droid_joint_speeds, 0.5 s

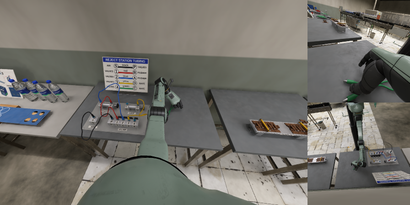R joints 20 55 36 -43 -110 143, 637 -383 43, 7 -40 -91, -96 -28 5, 48, tips 20 10 148, 20 102 150, 8 52 90, -13 48 79. Torso joints 608. Base. Head -15 48. Camera 106 -21 737, 65 -17 -74, -26 -97 0

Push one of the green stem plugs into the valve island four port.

[0.04, 0.01, -0.15, 0.02, 0.13, 0.07, 0.58, 0.000, 0.000, 0.000, 0.000, 0.000, 0.000, 0.000, 0.000, 0.000, 0.000, 0.000, 0.000, 0.000, 0.000, 0.000, 0.000, 0.00, 0.00]
